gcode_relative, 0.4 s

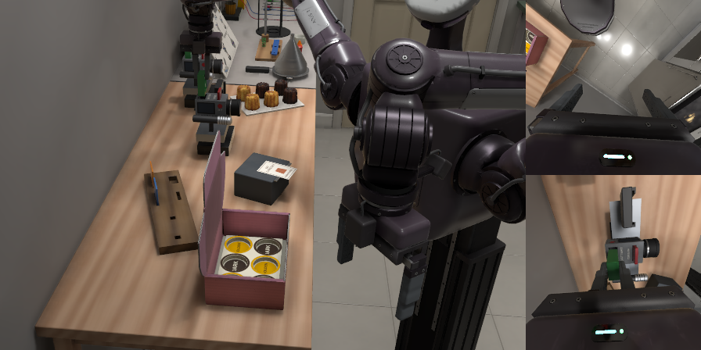R 170 -769 226, 0 -1 -100, -82 57 -1, 19. L 414 282 368, 0 0 -100, 0 100 0, 110. Base. Camera 843 718 886, -44 -73 -52, -87 50 2

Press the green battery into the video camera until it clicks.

T1 G91 G1 X-1.0 Y-2.0 Z-6.4 A0.7 B0.2 C-0.5 S8.5
T2 G91 G1 X-0.1 Y-0.3 Z0.1
